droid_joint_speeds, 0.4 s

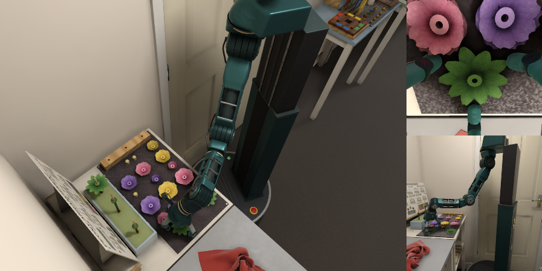R joints -53 23 72 -34 -74 -119, 411 334 15, 0 0 -100, -100 8 0, 85, tips 0 -51 153, 44 25 152, -44 25 152. Torso joints 732. Base. Camera 535 765 1249, -23 -53 -81, -94 34 5

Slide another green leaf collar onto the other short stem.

[0.00, 0.00, -0.01, 0.00, 0.00, 0.00, 0.49, 0.000, 0.012, 0.000, -0.010, -0.009, 0.000, 0.010, -0.009, 0.000, 0.000, 0.000, 0.000, 0.000]
